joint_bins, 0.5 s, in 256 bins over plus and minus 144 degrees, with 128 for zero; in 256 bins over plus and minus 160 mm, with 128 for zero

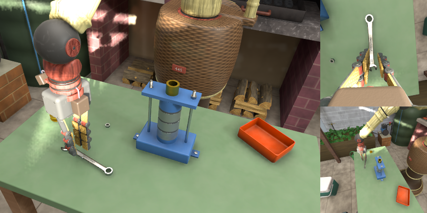R joints 4 46 26 60 0 48 -88, 756 -48 50, 0 0 -100, 99 -11 0, 21. Torso joints 258. Camera 1091 317 547, -72 -31 -62, -44 89 6

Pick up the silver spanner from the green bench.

128 128 128 128 128 127 128 41 128
